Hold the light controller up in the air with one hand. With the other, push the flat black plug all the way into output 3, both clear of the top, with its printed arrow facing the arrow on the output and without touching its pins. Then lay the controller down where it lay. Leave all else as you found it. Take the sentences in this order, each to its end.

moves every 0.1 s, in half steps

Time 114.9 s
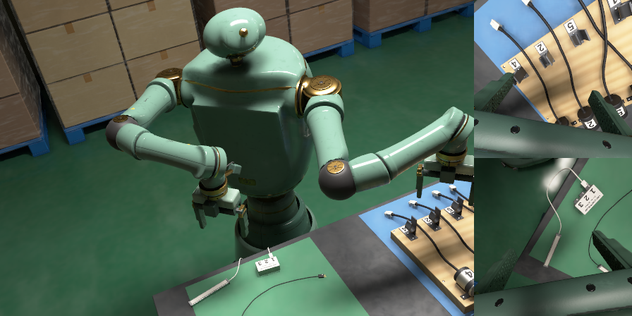C536 R459718473499600501592501460110e400659514 L601719480500600500591500459110e532678462

R499498502500500500460 L499498502500500500475
R499500502499502497500 L497490503502496494500
R498500499499506496500 L491474508507492485500
R494502498499514491500 L478444514513484467500
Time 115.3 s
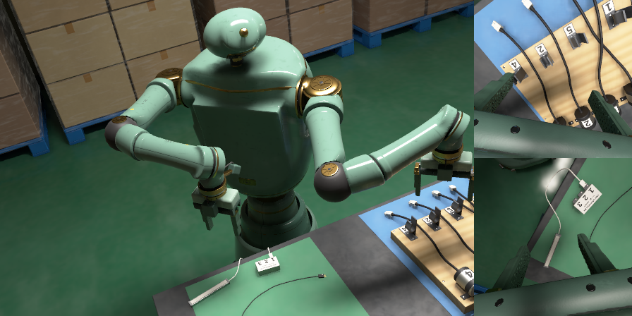C536 R459718472502600500590499457070e399660515 L600715481507600504593495463110e529679463

R492502499498522487500 L467414523521474450500
R490504499498526482500 L456394530526466435500
R490504499497528478500 L449384531527462427500
R490504499499530478500 L443384531526462422500
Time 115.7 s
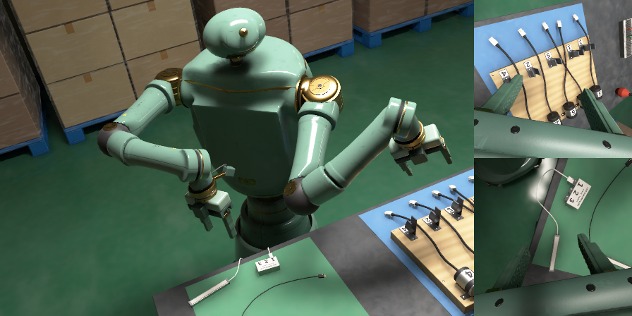C536 R457719472515599497579486441070e392666517 L590693487550583527587454481085e511693470

R490502499501530479500 L439386532527462420500
R492502499501530477500 L432390532526460418500
R492504497501530477500 L424394531524460415500
R491504497503528478500 L416400531522460415500
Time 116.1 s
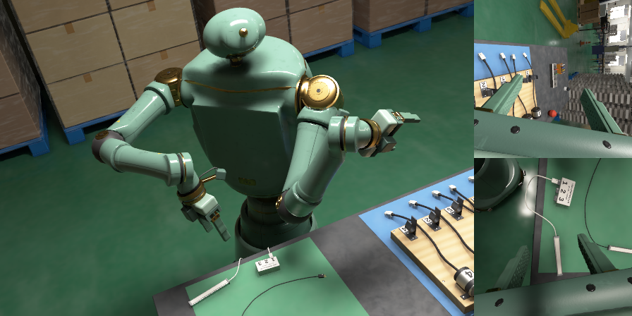C536 R455720472529595493561476425070e385673521 L575670493576536555549413489085e506712482

R490502499506528477500 L409406526522458415500
R492502499506528477500 L401414524519454413500
R492504499508528477500 L393424523515452412500
R490502499508526475500 L384438520512450413500
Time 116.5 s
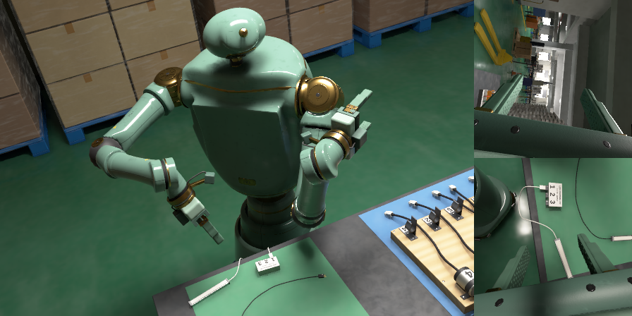C536 R453720471543590490540471413070e379681526 L553653498560484578492401485085e515724489

R491502497508526475500e480546527 L379452516507448416500
R490502499510526476500e485546527 L374470510500446418500
R490502499510526476500 L373488508493444420500
R490502499512524477500 L373510506486444423500
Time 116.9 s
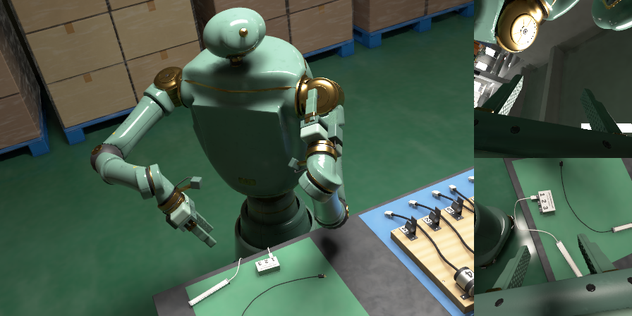C536 R451721471556581487517473405070e375690532 L527648500511464593445420475085e530727490

R490502499513524475500 L374530504477446425500
R490502499513524475500 L379552497467448428500
R490502499515522475500 L387570491460452430500
R490500499515520473500 L400588483453456433500
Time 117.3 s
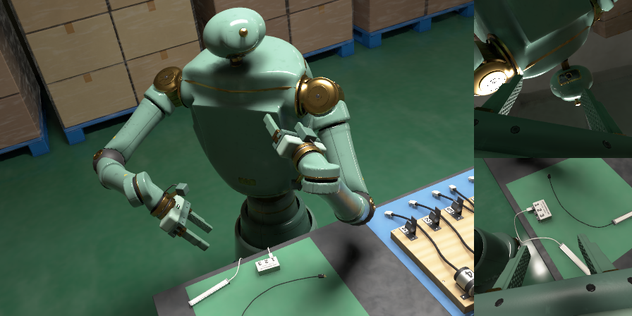C536 R449721470568572484496482402070e373698537 L502660500467493594420448468085e546721484

R490500499515520473500 L411602476447460438500
R490500499517520476500 L424616468442466440500
R490500499517518476500 L438626460439472442500e542434468
R492500499513514481500 L451634452436478445500
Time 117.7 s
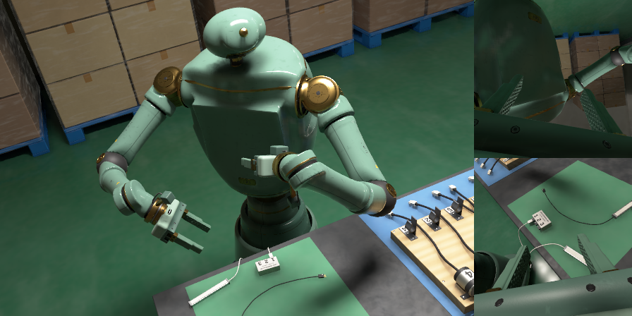C536 R447721470578561482481496402070e373704542 L487685494457546578410472467085e558708477

R494502500509510486500 L462640445435482449500
R496500501504506493500 L475644437434488452500
R499500502503502497500 L488646430432494456500
R502498501 L496642429436498459500
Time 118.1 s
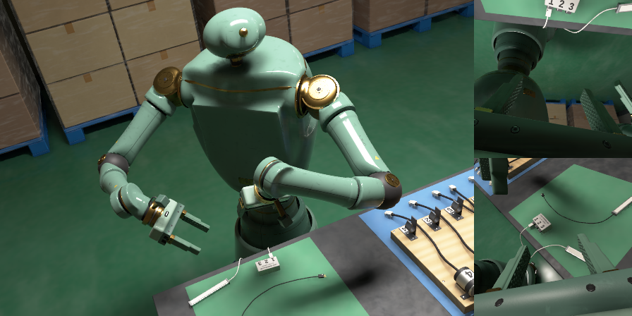C536 R446722470580557481477500403070e373706544 L482716482477587544405489471085e559698472

L504636432438500464500
L508616439446502471500
L509592448455504478500e486508497
L506564462467502485500e488508498
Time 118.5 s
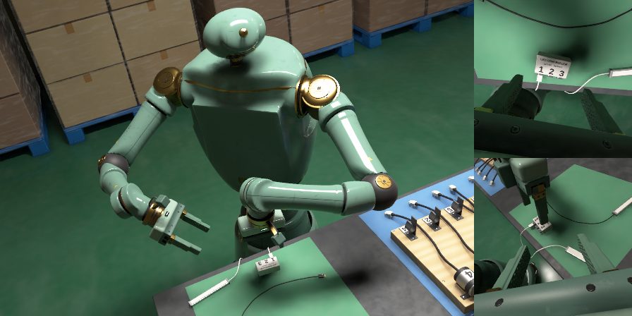C536 R446722470580557481477500403070e373706544 L483739471495599512403498476085e557697471

L505542474480502491500e494500498
L503520486489502496500
L502506494494500498500
hold
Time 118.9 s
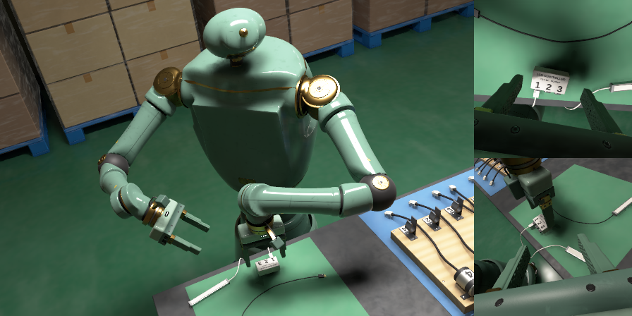C536 R446721470580557481477500403070e373706544 L483743468499600505403500477085e556697471

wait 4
R501498503
hold
hold
L502500501
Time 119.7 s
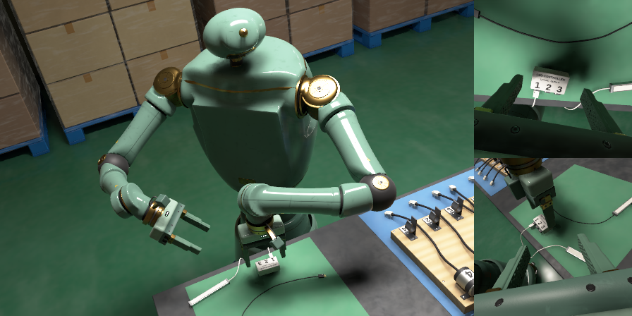C536 R446721470580557481477500403070e373706544 L483743468499600505403500477085e556697470

L502506501
L504514501e504498501
L504524501e506496500
L504530499e505504504
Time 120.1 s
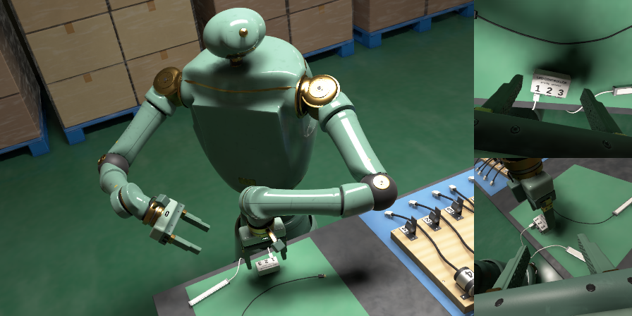C536 R446721470580557481477500403070e373706544 L484746468499600505403500477085e556697471

L504534501500498500500e504512508
L504532501e504514508
L502522501
L502512501
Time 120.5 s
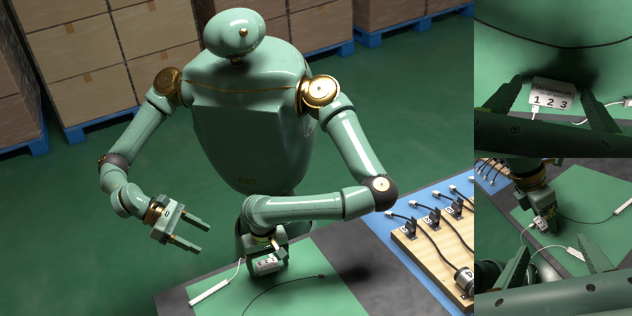C536 R446721470580557482477500403070e373706544 L484753468499600505403500476085e557699472

L499504502
hold
hold
L502498501500500500460
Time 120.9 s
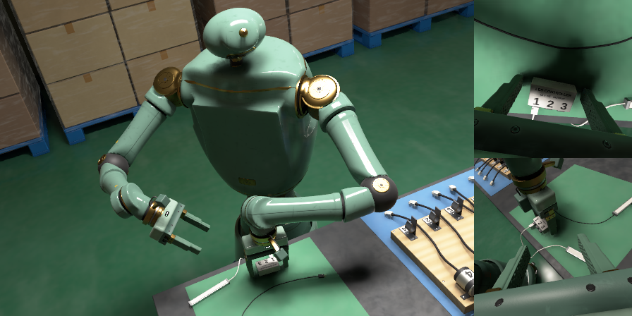C536 R446721470580557481477500403070e373706544 L484754468499600505403500476085e557700472

L502498501500500500460
L500498500500500500460
L500500500500500500490
L500500500500500500490
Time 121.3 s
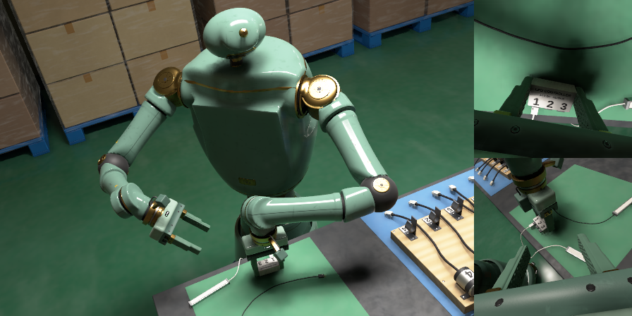C536 R446721470580557481477500403070e373706544 L484754468499600505403500476059e557699472

L500498500500500500490
hold
hold
L501500503
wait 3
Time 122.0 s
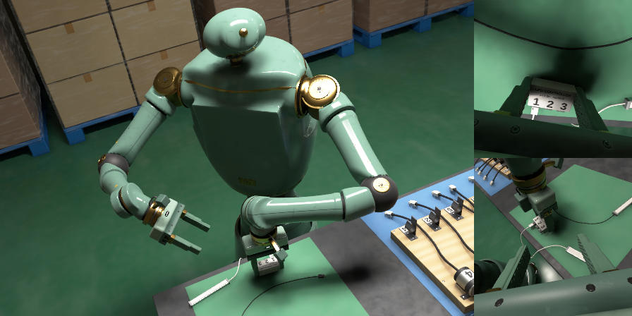C536 R446721470580557481477500403070e373706544 L484754468499600505403500476059e557699472

R515504499 L500490500
R535510495 L502480501500498500500
R567518489 L513468504500492500500
R592526484 L528460510500482500500
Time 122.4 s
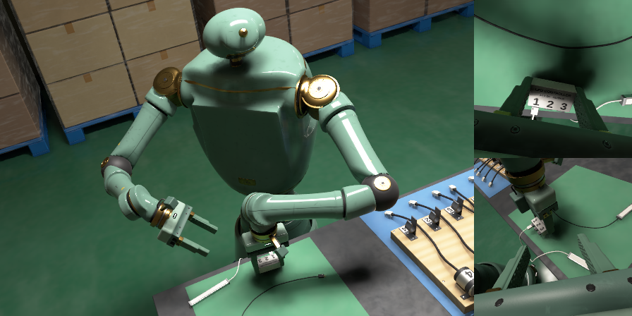C536 R454724468580557482477500403070e377708541 L485750468499600505404500473059e558698472

R608532481 L554462516500466500500
R615534479 L573468520500450500500
R618534481e586522464 L587474523500442500500
R618534481e591520467 L594476521500438500500
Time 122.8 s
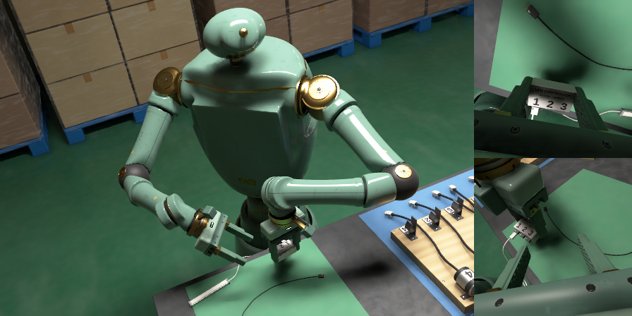C536 R477731464580557482478500403070e392712532 L499743472497600503417499444059e573695477

R616534482e592514470 L597480518503434499500
R612534481 L597484514503434499500
R604534484 L592488510502438501500
R597532488 L584490507502444501500
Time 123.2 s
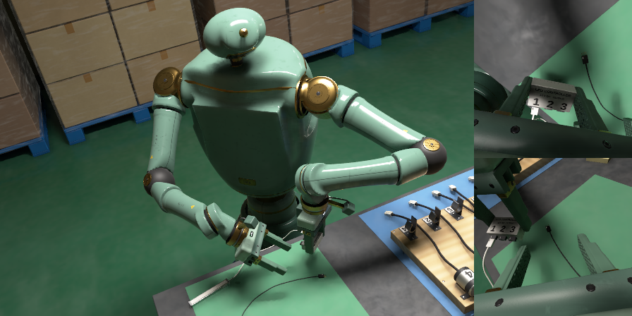C536 R501738460580557482478500402070e412713526 L519739474496600502452500412059e592687490

R585530491 L563490507500458500500
R575528491 L540492505500474500500
R555522493 L518496502500488500500
R535514495
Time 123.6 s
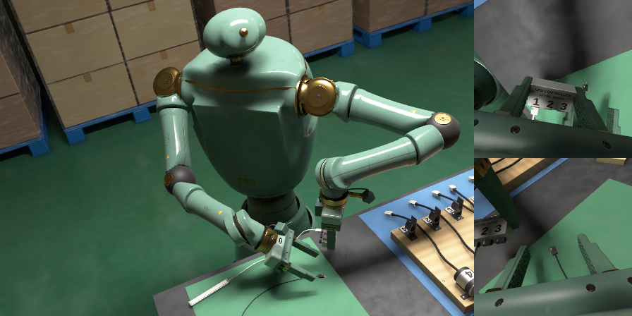C536 R516744458580557482478500403070e427712524 L529738475495600501473500404059e600677498

R518506498
hold
hold
hold
hold
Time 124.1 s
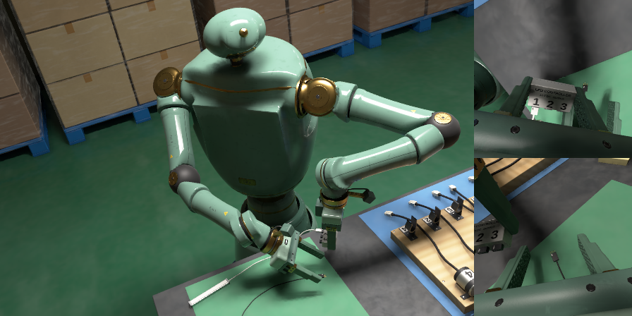C536 R519745458580557481477500403070e429712524 L529738475495600501473500404059e600677498

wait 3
R499506502500500500462
R501514503
R503522503
R505526504
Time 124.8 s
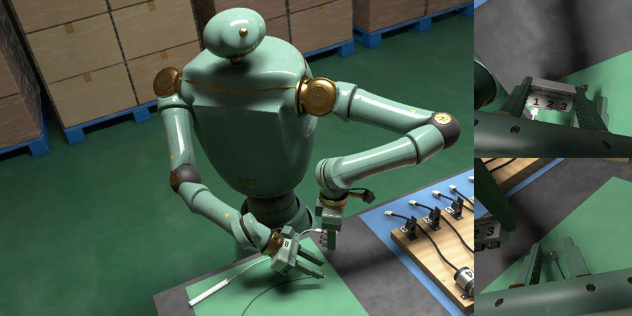C536 R519748458580557481477500403032e430713525 L529738475495600501473500404059e600677498

R504528506
R501524504
R499514502
R500506500
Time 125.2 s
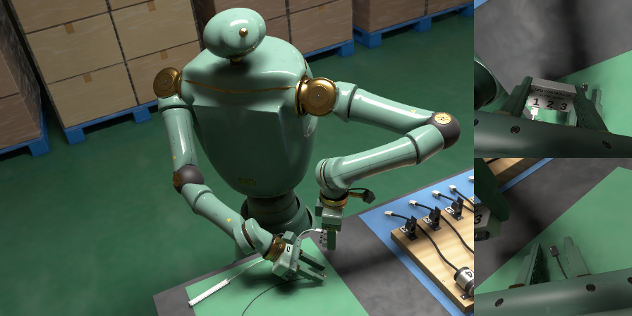C536 R520752459580557481477500403032e432714526 L529738475495600501473500404059e600677498

R500502500
hold
hold
R500502500500502500468
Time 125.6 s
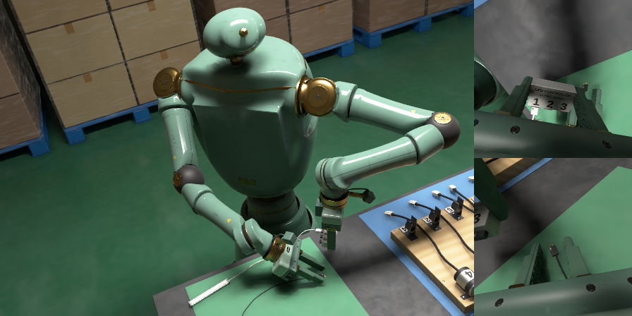C536 R520752459580557481477500403031e432714526 L529738475495600501473500404059e600677498

hold
hold
R500502500
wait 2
R497496501
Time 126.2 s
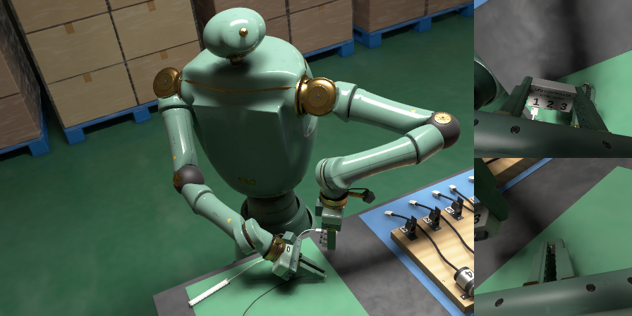C536 R520752459580557481477500403009e432714526 L529738475495600501473500404059e600677498

R492486504
R480474508
R468464513500502500500e456510506
R454460516500504500500e442514510 L494500498
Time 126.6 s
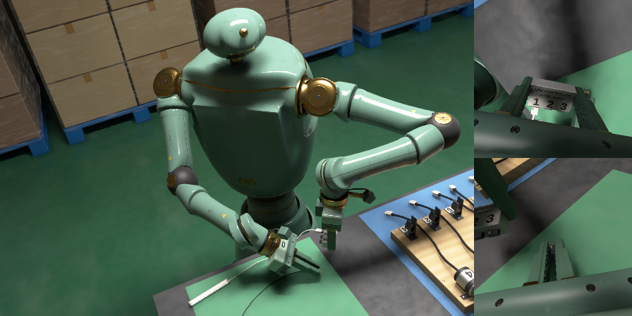C536 R516748460579557480476500403009e426715527 L529738475495600501473500404059e600677498

R444458521500504500500e432512513 L489500494
R439458524500504500500 L479498489500502500500
R439460524500506500500 L470498483498502499500
R448466523 L464498482498504499500
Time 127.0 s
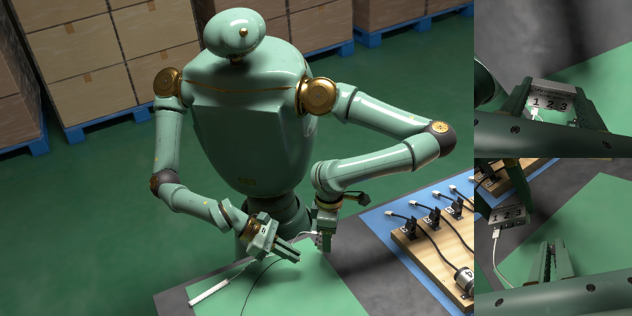C536 R503739465578558476471499404009e411717530 L525738473495600501472500404059e597682494

R458470518501502498500 L460498480498504499500
R472478514501502498500 L460498482
R484488509 L459500484498502499500
L463500490
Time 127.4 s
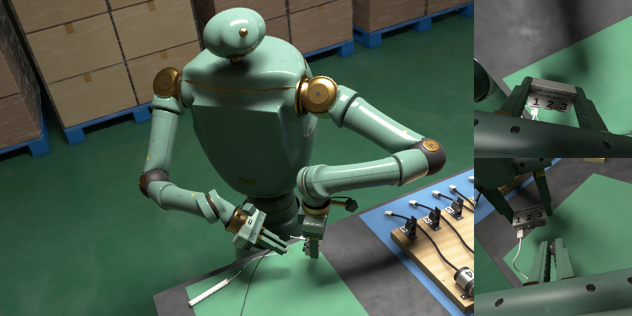C536 R497735468578557475470499405009e404718532 L517738469496600501470499405059e588689487

R499498502 L468498495
L477498499
L484498499
hold
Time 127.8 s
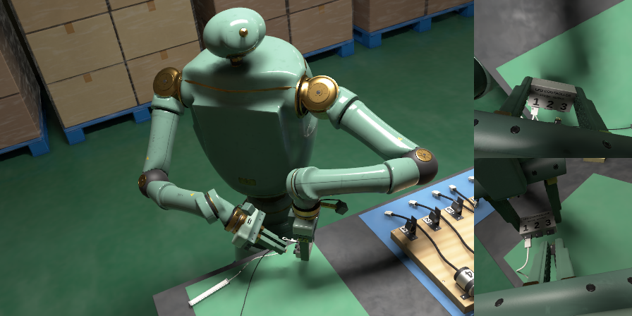C536 R497735468578557475470500405009e404717532 L511738468496600500469499405059e583692484

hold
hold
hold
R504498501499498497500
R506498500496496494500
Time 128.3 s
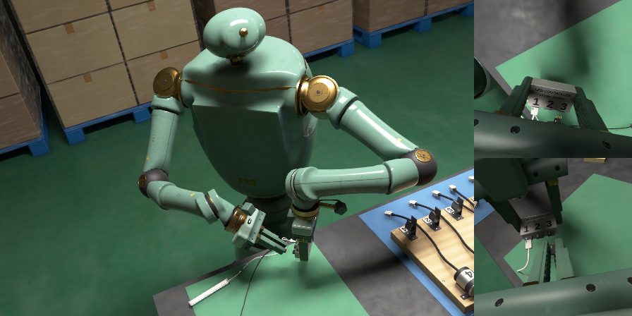C536 R497735468579557475470500405009e404718532 L511738468496600500469499405059e583692484

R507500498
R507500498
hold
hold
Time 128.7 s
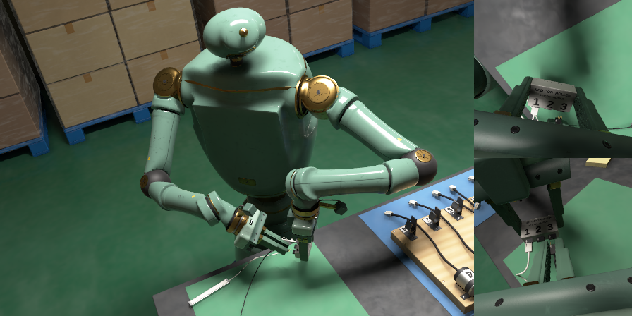C536 R498735467580555475472499404009e405718532 L511738468496600500469499405059e583692484

hold
R500502500499500496500
R502506501498500493500
hold
